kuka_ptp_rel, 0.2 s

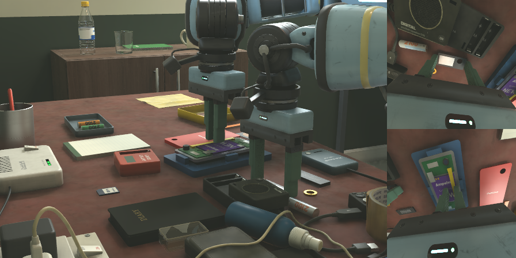R joints 116 7 -87 73 -98 90 -125, 564 5 47, 1 0 -100, 19 -98 0, 14. L joints 112 37 -87 93 81 -87 68, 551 189 15, -1 0 -100, 19 -98 0, 65. Torso joints 315. Camera 954 828 300, -37 -89 -26, -92 39 0

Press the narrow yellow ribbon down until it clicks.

R: PTP_REL {A1 -0.17, A2 -0.47, A3 -0.12, A4 -0.32, A5 -0.14, A6 -0.20, A7 0.16}
L: PTP_REL {A1 0.02, A2 -0.06, A3 -0.01, A4 0.02, A5 -0.02, A6 -0.04, A7 0.08}
L: GRIP(59.6)
